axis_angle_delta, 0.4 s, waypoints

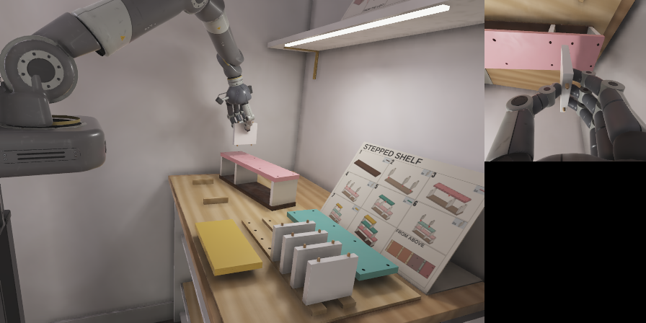R 726 344 266, 33 6 -94, -6 100 5, 8, tips 0 -17 175, 30 14 178, 0 14 178, -30 14 178. Base. Camera 122 -715 419, 48 84 -25, 88 -48 6

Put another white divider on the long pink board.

position: -0.4 1.4 -2.0; rotation: 0.65 -0.69 0.32 0.1; gripper: 0.0; thumb: 0.0 2.7 -1.4; index: 0.0 -1.5 -0.7; middle: 0.0 -1.6 -0.6; ring: 0.0 -1.6 -0.7
base: 0.0 0.0 0.1
